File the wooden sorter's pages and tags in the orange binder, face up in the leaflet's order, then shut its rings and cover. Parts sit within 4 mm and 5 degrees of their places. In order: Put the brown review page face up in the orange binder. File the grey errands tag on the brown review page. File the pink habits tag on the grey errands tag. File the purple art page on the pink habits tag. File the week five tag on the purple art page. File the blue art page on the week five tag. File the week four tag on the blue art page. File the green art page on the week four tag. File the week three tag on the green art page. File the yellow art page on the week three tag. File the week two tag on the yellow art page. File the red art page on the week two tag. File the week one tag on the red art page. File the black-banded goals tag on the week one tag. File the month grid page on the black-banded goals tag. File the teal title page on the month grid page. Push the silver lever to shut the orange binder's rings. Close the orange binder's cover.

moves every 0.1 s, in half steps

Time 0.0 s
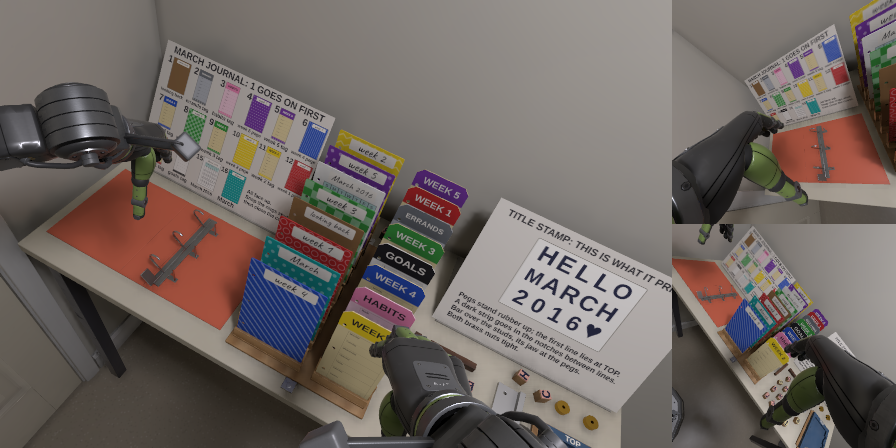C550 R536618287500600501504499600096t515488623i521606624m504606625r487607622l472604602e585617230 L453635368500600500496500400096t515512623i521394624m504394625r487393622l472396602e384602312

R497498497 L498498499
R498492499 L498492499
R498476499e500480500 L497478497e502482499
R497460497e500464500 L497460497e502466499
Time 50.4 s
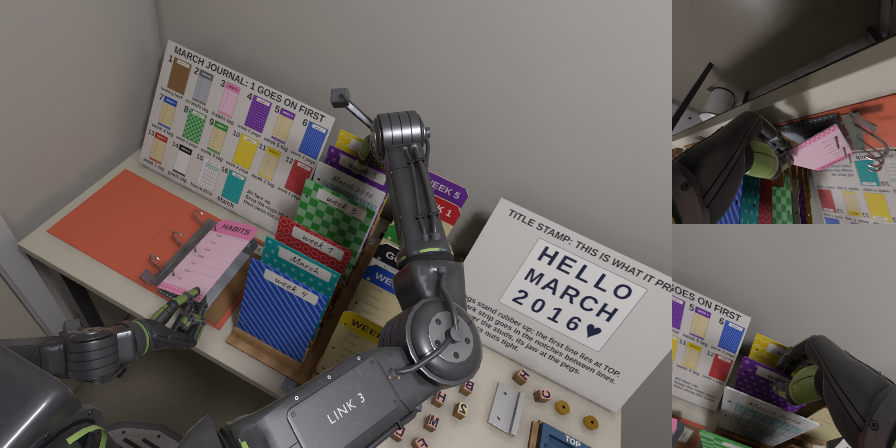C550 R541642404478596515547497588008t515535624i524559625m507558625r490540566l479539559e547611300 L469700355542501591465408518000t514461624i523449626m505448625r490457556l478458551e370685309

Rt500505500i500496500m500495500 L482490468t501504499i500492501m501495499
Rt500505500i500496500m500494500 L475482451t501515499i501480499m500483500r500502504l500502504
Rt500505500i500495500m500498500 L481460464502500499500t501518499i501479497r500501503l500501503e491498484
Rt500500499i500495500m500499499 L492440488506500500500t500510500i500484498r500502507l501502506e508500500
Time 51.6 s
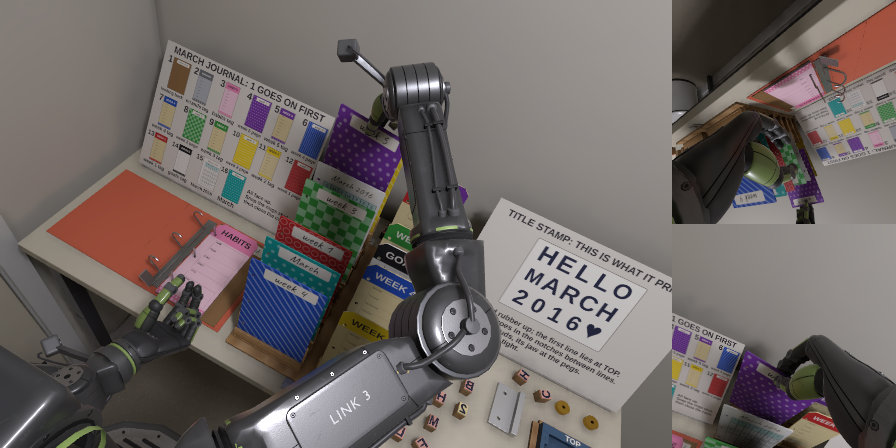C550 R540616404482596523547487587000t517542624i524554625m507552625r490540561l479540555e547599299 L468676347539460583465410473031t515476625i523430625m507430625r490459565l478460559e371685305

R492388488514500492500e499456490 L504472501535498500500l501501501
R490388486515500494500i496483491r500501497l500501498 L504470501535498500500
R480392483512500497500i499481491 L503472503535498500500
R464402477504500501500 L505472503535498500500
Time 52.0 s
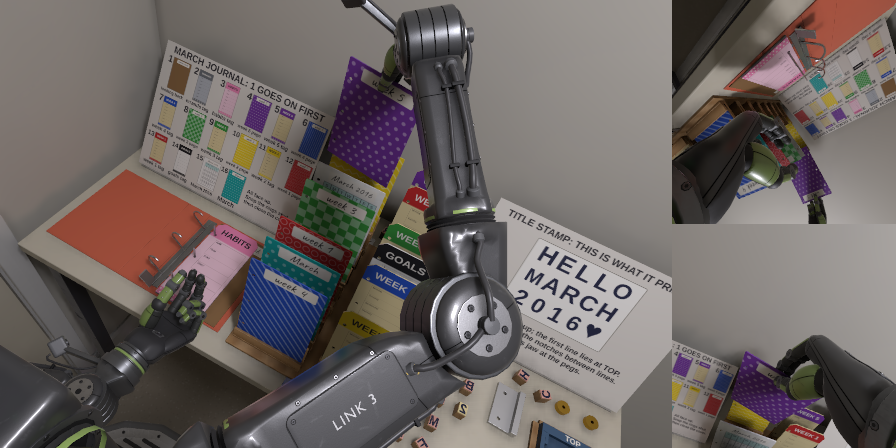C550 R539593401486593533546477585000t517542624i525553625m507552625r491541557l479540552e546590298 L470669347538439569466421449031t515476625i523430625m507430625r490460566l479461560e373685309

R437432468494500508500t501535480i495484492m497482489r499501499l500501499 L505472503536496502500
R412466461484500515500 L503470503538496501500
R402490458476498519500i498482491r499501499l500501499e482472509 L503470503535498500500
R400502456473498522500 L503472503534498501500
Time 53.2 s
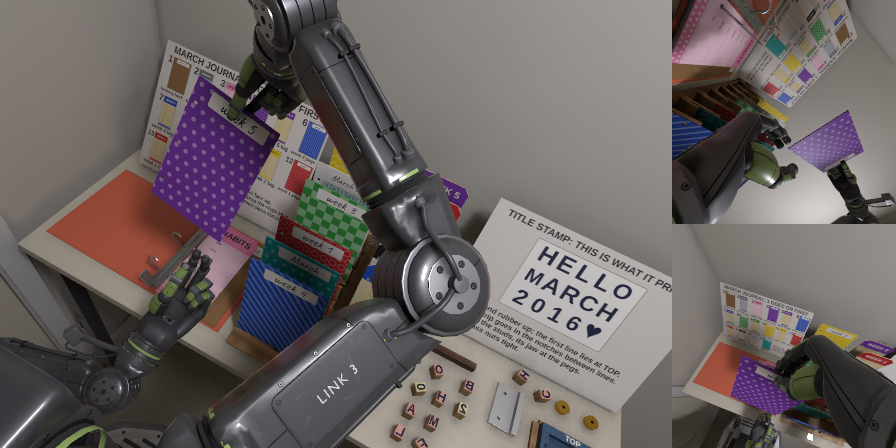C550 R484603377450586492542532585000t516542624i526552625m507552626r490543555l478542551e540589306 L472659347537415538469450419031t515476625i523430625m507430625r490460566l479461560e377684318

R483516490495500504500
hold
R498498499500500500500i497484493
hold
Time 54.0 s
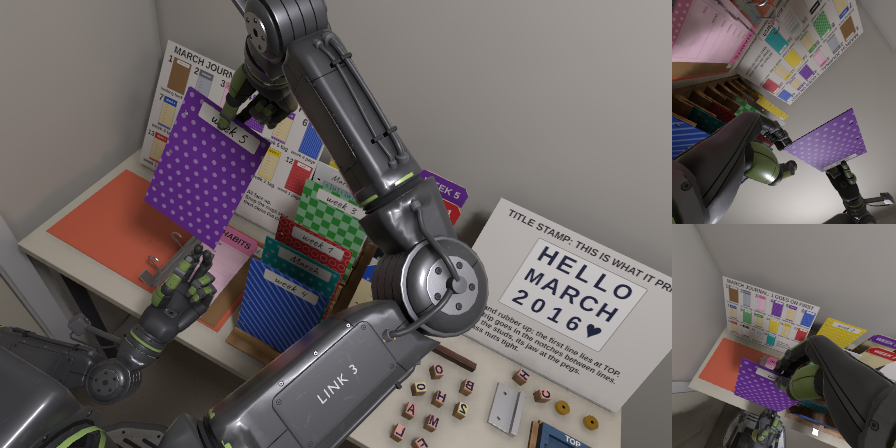C550 R482605376449585491542534584000t515541624i526552625m507552626r490543555l478542551e540590306 L472659350537414536464452420023t515471625i523434626m506433626r490460566l479461560e376683324

Ri495486493 L511470518504518493500t500496500i500507500m500506500
L509472508503512495500t500495500i500506500m500505500
L505482503t499495500i500507500m500506500
L502490499t499495500i500507500m500506500
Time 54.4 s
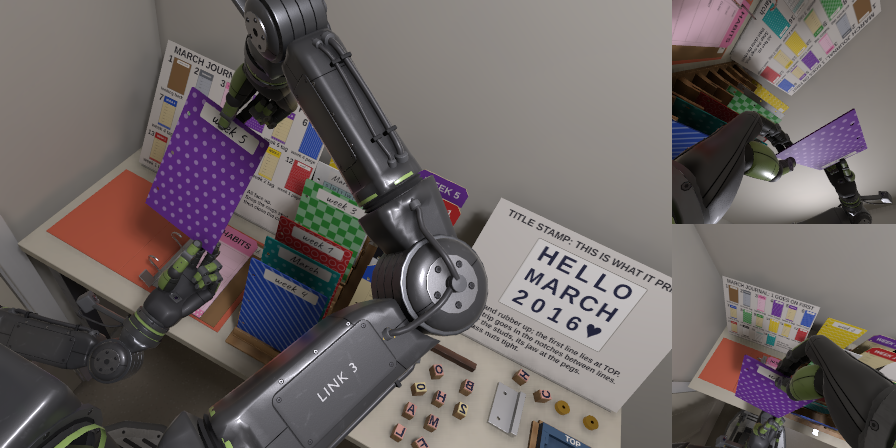C550 R482605376449585491542534584000t514542624i523553625m507552625r490543555l478542551e540590306 L474654354537412530455454423010t516466625i523441626m506440626r490460566l479461560e376681329

Ri497484492m498482489 L499494498t500495500i500507500m500506500
Lt500495499i500506499m500506499
L498498501t500494499m500505499
Lt501486495i498508497m499506497r500500499l500500499
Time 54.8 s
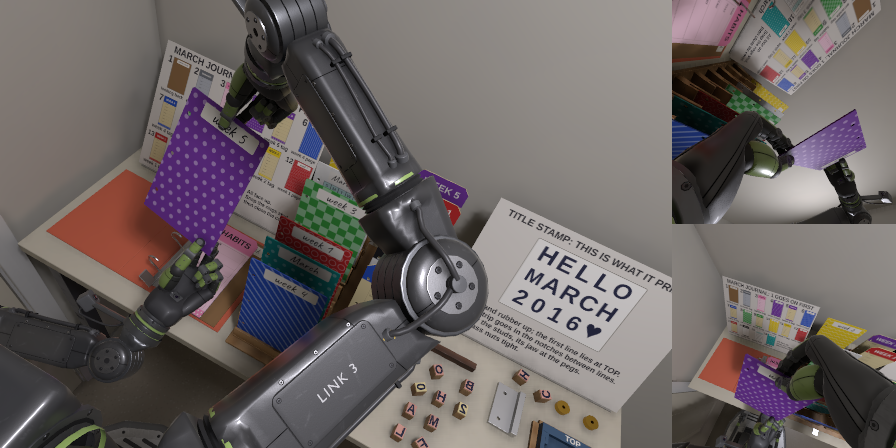C550 R482605376449585491542534584000t514542624i522553625m506552625r490543555l478542551e540590306 L475653354537412530455454423000t515462625i524448626m507447626r490460566l479461560e376681329

Lt503473487i496514494m499511493r500500497l500500497
Lt505464479i495519490m498516489l501500497
Lt505465480i495519490r500500497
Li495520490m497517490r500500497l501499497
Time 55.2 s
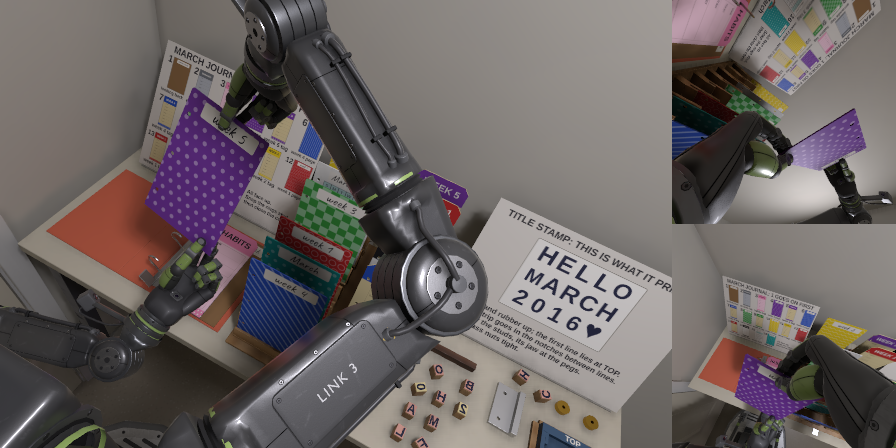C550 R482605376449585491542534584000t514542624i522553625m506552625r490543555l478542551e540590306 L475653354537412530455454423000t514459624i523448626m507448625r490460563l479461557e376681329

hold
Lr500500497
Lr500500497l500500498
hold
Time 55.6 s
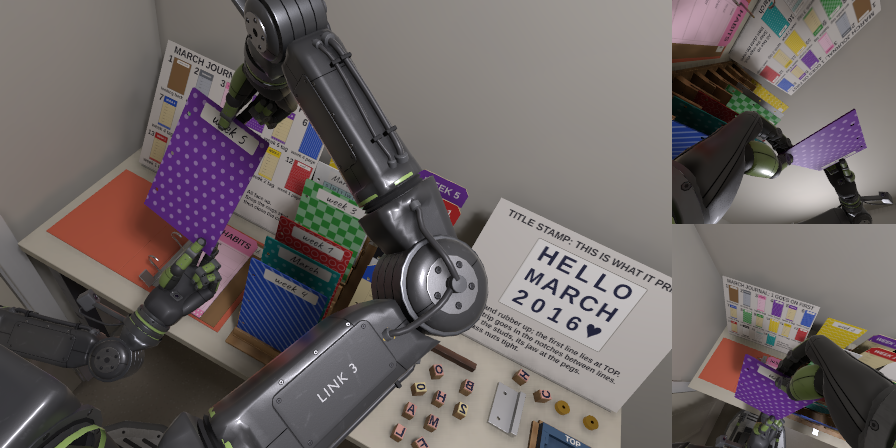C550 R482605376449585491542534584000t514542624i522553625m506552625r490543555l478542551e540590306 L475653354537412530455454423000t515459624i524449626m506448625r490460560l479460554e376681329

Lr500499497l500500498
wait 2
Lr499499499l500499499
L499500496
hold
Lr500498499l500499499
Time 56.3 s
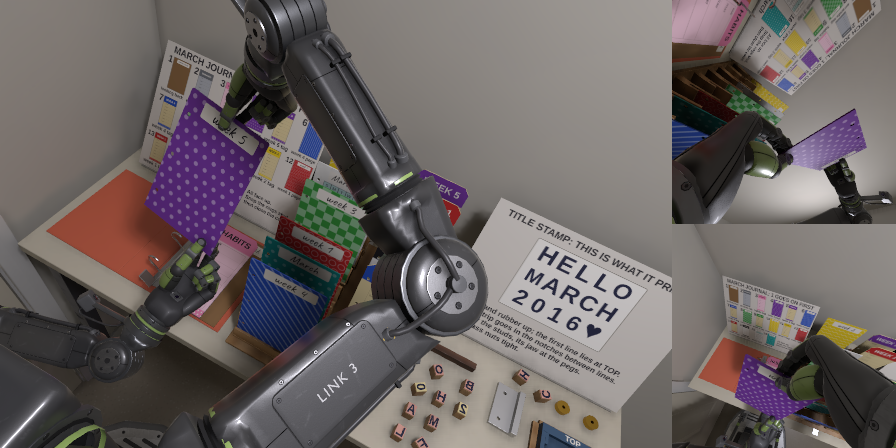C550 R482605376449585491542534584000t514542624i522553625m506552625r490543555l478542551e540590306 L475653354537412530455454423000t515459624i524449626m506448625r490459557l478459551e376681328

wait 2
R497498497t501519492i499491496m499490495 L497502497
R497502497t501500500i500499500m500499500 L495504497
R495504497t500498500i500502500m500502500 L494506495
R497502497t500496500i500504500m501504500 L494508493
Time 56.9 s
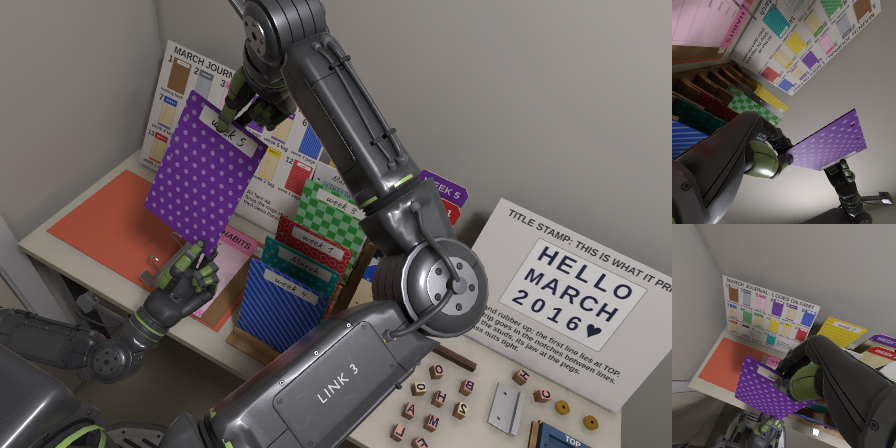C550 R482606376449585491542534584000t514539625i522554625m505553626r490543555l478542551e540591306 L474654354537412530455454423000t515459624i524449626m506448625r490457556l478458551e375681328

R506488498t500492499i500510500m500510499r500499502l500499501 L491518490
R520474503t501491499i501510500r500496504l501497503 L488528489496500501500
R549478511503500495500t501494500i501504500m500506500r500499505l501498505 L493530490485498504500
R578492517504498491500t501498500m501502500r500499503 L497530490473496506500
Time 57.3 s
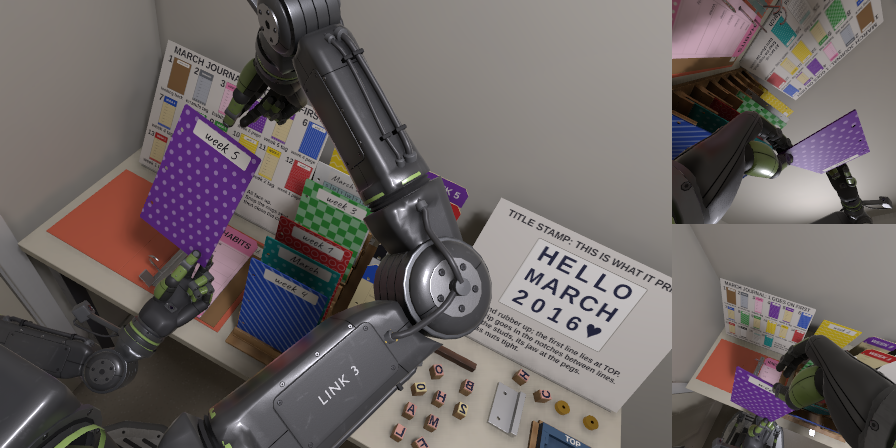C550 R487603377450586491542533584017t515531624i523564625m506562625r490540559l479539554e541589305 L473660352539415535456449426000t514459624i524449626m506448625r490457556l478458551e374682325

R594508521505498488500r500500506l500500502 L504526491469496507500
R596520522506498486500t500501500l500501503 L504524493469498509500e502508472
R594526523506498486500r500499505l500500503 L505522494467498510500e505508474
R592526523506498484500r500500502 L505520494467496508500e508508469
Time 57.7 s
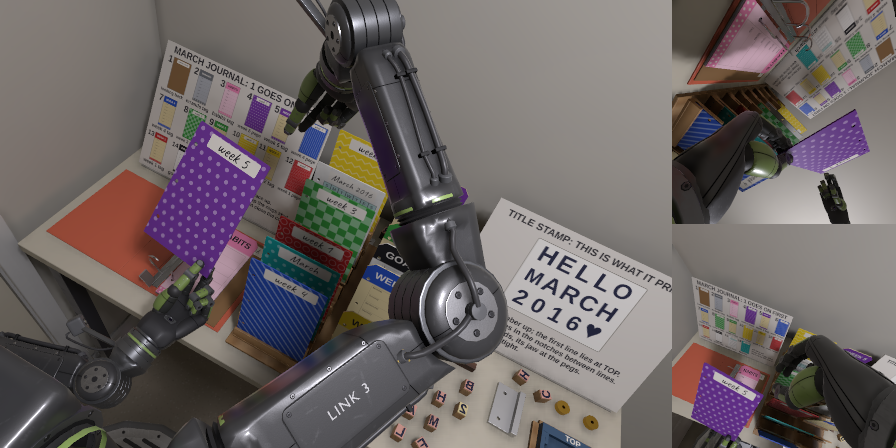C550 R509606382458591494544526586016t515531624i523562625m506562625r490540565l478540558e545592301 L474666351543429555462430439000t514459624i524449626m506448625r490457556l478458551e374684318

R594526521506500484500 L502520493467496508500
R592524521506500486500l500500501 L503522495469496507500
R592526523506498486500 L503522495469498509500
R592526523508498485500e508508491 L503520497467498510500
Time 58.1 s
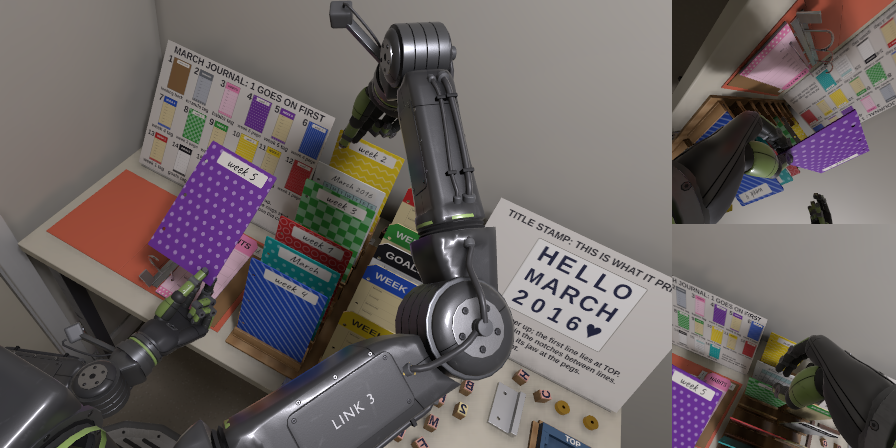C550 R531613387469595497545518588016t515531624i523562625m506562625r490540566l478539559e547595299 L475672351545447572468415457000t514459624i524449626m506448625r490457556l478458551e376685311

R592526523508500485500l501500501 L503520497467496508500
R592524523506500486500 L503520495467496508500
R592526523506498484500 L503520495469496509500
R590524524506498486500 L503520497469498509500t506466481
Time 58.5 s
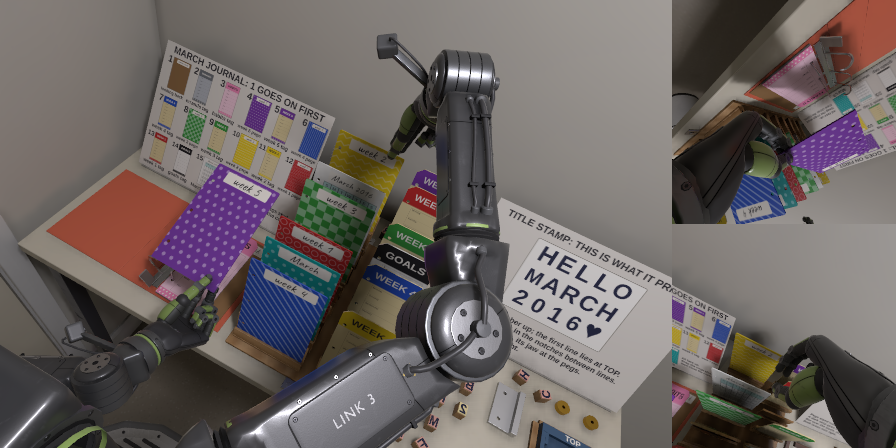C550 R552619392479598501545509589016t515531624i523562625m507562625r490540566l479539560e547597299 L477678351546470584476405479000t514459624i524449626m506448625r490457556l478458551e380686305

R592524523506498486500 L505520496467498508500e526502490
R590524524508498485500 L504522499467496508500e529502494
R588530522508500485500 L504530499469496509500
R579536521506500486500 L503538497473498508500
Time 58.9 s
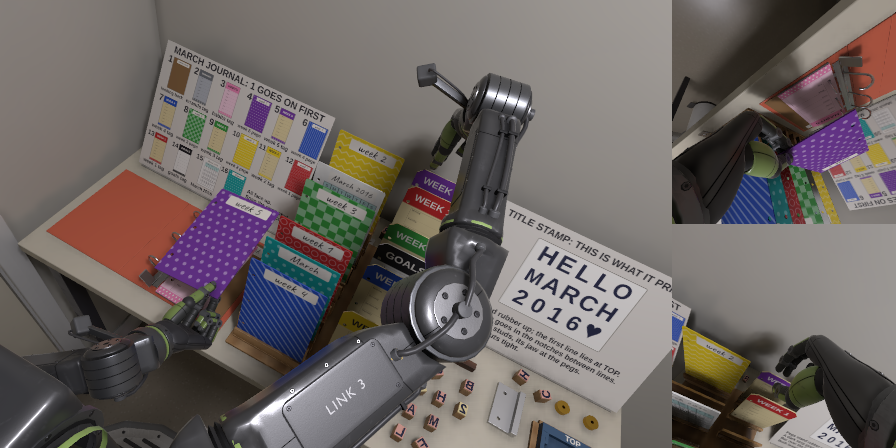C550 R574625397489599505545500589016t515531624i523562625m507562625r490540566l479539560e543599304 L478685350545494589483402502000t515459624i524449626m506448625r490457556l478458551e386686302

R548532513 L501536498482498503500
R514522504503500495500 L498526501
R498512501 L498514499
R497506497 L497506497
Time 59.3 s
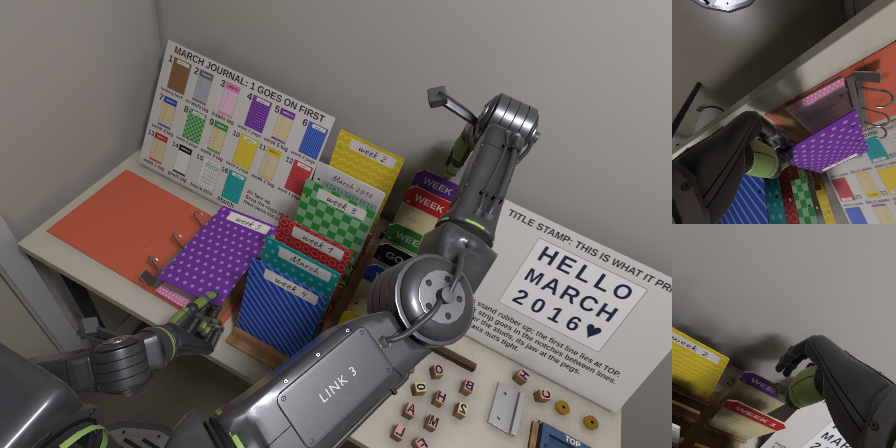C550 R581631399493600507545497589016t515531624i523562625m507562625r490540566l479539560e541601307 L478692350544502590484402510000t515459624i524449626m506448625r490457556l478458551e386686301

R496500499500500500500 L498502499
R496498499
hold
L498496499500500500500
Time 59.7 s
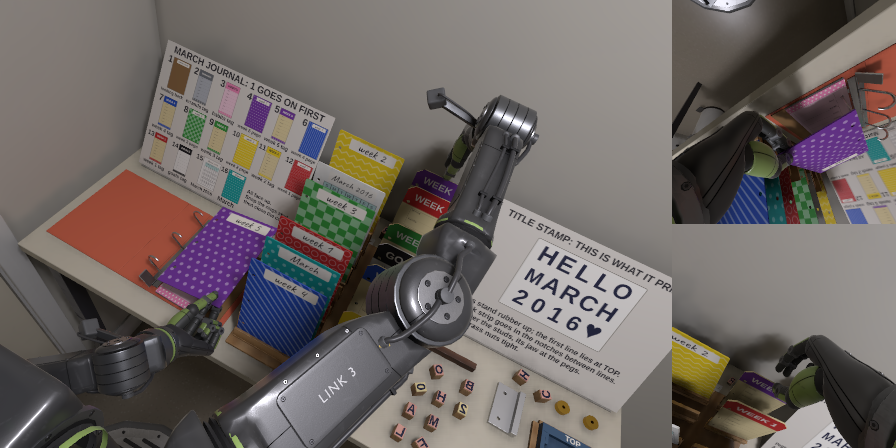C550 R581632399493600507545497589016t515531624i523562625m507562625r490540566l479539560e541601307 L478692350544502590484402510000t515459624i524449626m506448625r490457556l478458551e386686301

hold
hold
hold
R494506495 L492504500499502498500
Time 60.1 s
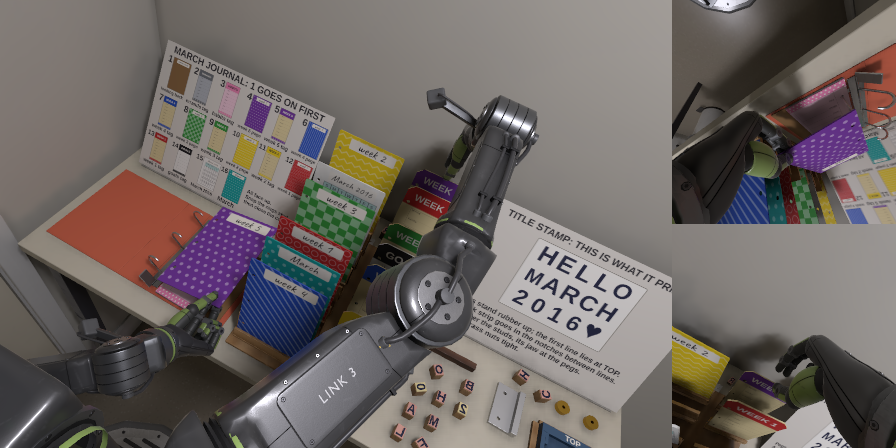C550 R581632399493600507545497589016t515531624i523562625m507562625r490540566l479539560e541601307 L478692350544502590484402510000t515459624i524449626m506448625r490457556l478458551e386686301

R492514494 L484510501497504497500
R494520493 L481510499496504495500
R494522493 L487506500498504494500
R494522493 L492508500
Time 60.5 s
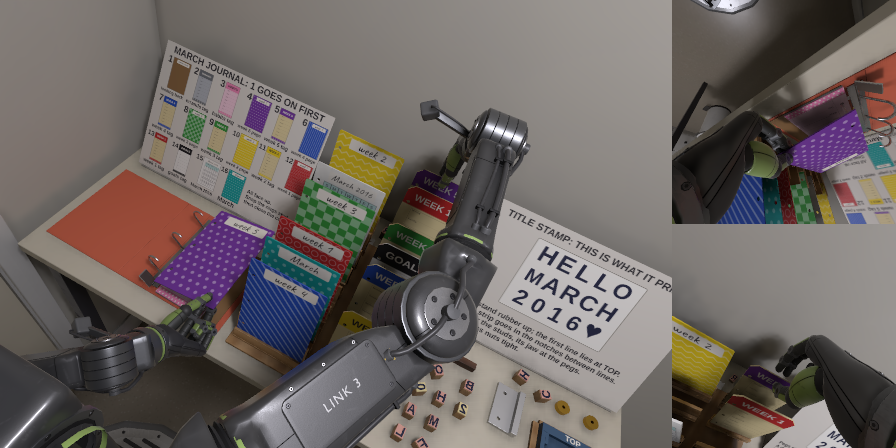C550 R580637398493600507545497589016t515531624i523562625m507562625r490540566l479539560e544604305 L476695350547502588481403513000t515459624i524449626m506448625r490457556l478458551e381686302

R496516495 L496510499
R497508497 L498512499
R495500497 L498512499
L496514499499500498500
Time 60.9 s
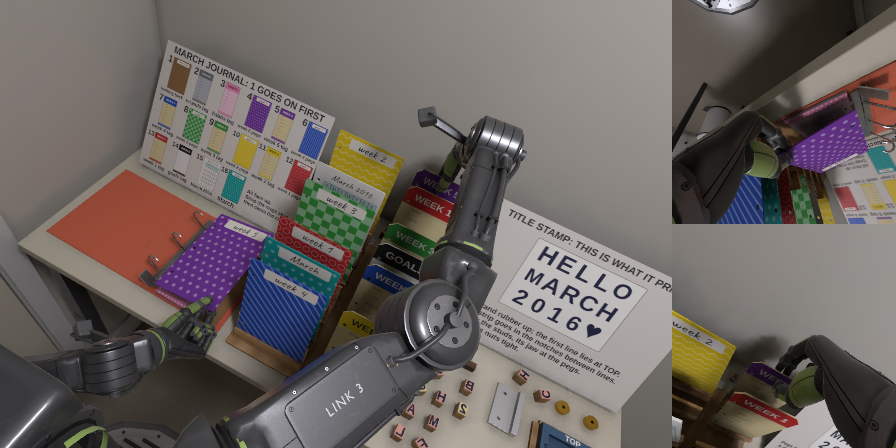C550 R580639398493600507545497589016t515531624i523562625m507562625r490540566l479539560e545606303 L475698350547502588481403513000t515459624i524449626m506448625r490457556l478458551e380686302

L496516501496500493500e490500509
L494510502492500486500
L495500504490500480500
L494498502494500485500
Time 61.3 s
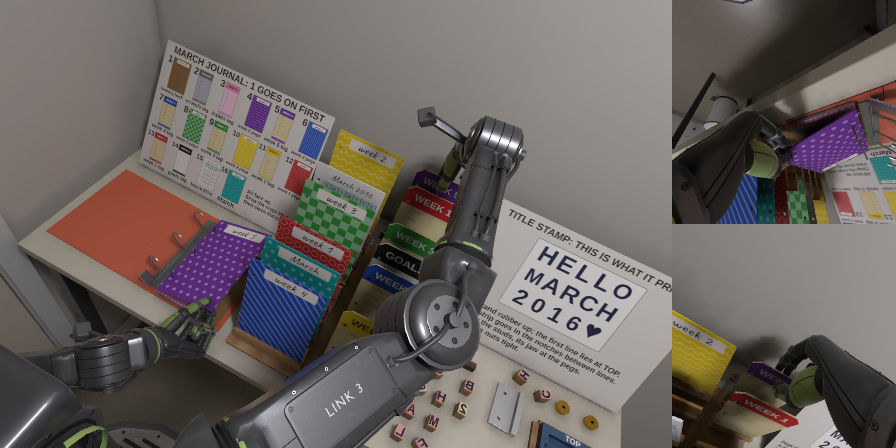C550 R580639398493600507545497589016t515531624i523562625m507562625r490540566l479539560e545606303 L475700351547503588471406519000t515459624i524449626m506448625r490457556l478458551e376686303

hold
hold
hold
R498500499502500499500t500504500i501497500m500495500 Lt503482493i497511496m499509496
R497504497 Lt500499500i500501500m500501500
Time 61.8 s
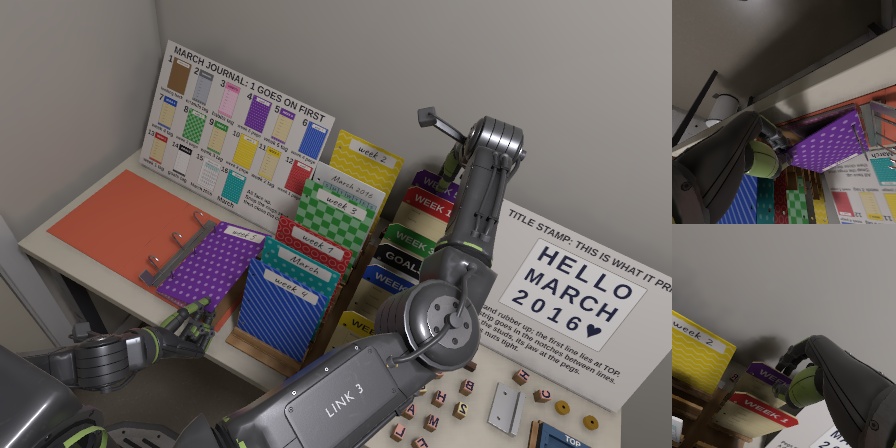C550 R580639398493600507545496589015t515532624i523561625m507562625r490540566l479539560e545606303 L475700351547503588470406519000t515459624i524449626m506448625r490457556l478458551e375686302

Rt500504500i500496500m500495500 L496496495t500502500i500498500m500498500
Rt500504500i500496500m500495500 L492496488t500503500i501493501m500496500
Ri500496500m500495500 L482492468t500510499i501486500m500489499r500501502l500501501
Rt500504500i500496500m500495500 L474482453t500518500i500483500m500483499r500504504l501502505
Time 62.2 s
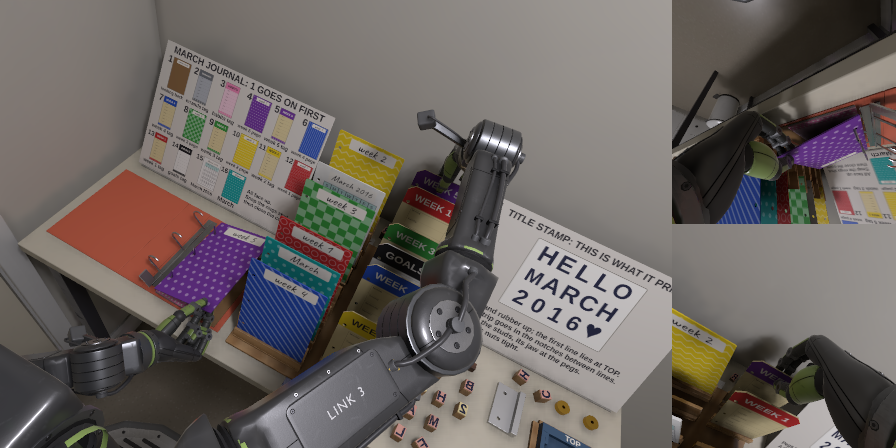C550 R580640397493599508545496589004t515537624i524556625m507555625r490540566l479539560e545607302 L473699348547503588470406519006t515464624i524442627m507442625r490457556l478459551e374686300

Rt500504500i500496500m500496500 L480460466502500499500t500513500i499486499m500487500r500501505l500501504
Rt500502500i500496500m500499500 L492440488506500498500i499494499r500501503l501502504e507500496
R498494501t501505498i499498499m499496498 L498438501518498499500r500499505l500501504e513502502
R499486502t502519492i498492496m499490494r500500498l500500498e497486503 L500448506529496500500l501501504e509500502
